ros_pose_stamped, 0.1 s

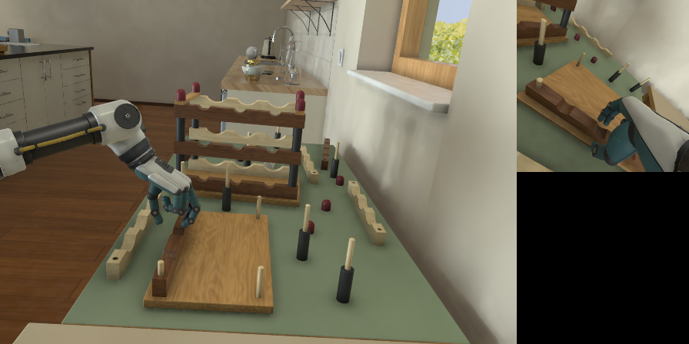R 510 -556 76, -1 -2 -100, 72 -70 1, 38, tips 15 20 124, 24 73 125, 7 74 125, -10 40 66, -21 39 60. Base. Camera 60 -1215 455, 69 65 -32, 70 -71 7
pose: {position: {x: 0.5097, y: -0.5557, z: 0.0758}, orientation: {x: 0.922, y: 0.388, z: -0.006, w: 0.007}}
gripper: {position: 0.0384}
thumb: {thumb_x: 0.0155, thumb_y: 0.0201, thumb_z: 0.1241}
index: {index_x: 0.0237, index_y: 0.0734, index_z: 0.1252}
middle: {middle_x: 0.0068, middle_y: 0.0735, middle_z: 0.1254}
ring: {ring_x: -0.0100, ring_y: 0.0401, ring_z: 0.0658}
little: {little_x: -0.0215, little_y: 0.0393, little_z: 0.0597}
base: {forward: 0.0000, left: 0.0000, turn_left: 0.000}

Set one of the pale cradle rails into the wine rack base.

pose: {position: {x: 0.5026, y: -0.5105, z: 0.0925}, orientation: {x: 0.924, y: 0.384, z: -0.006, w: 0.004}}
gripper: {position: 0.0386}
thumb: {thumb_x: 0.0157, thumb_y: 0.0193, thumb_z: 0.1241}
index: {index_x: 0.0237, index_y: 0.0735, index_z: 0.1252}
middle: {middle_x: 0.0068, middle_y: 0.0742, middle_z: 0.1254}
ring: {ring_x: -0.0101, ring_y: 0.0400, ring_z: 0.0655}
little: {little_x: -0.0213, little_y: 0.0395, little_z: 0.0598}
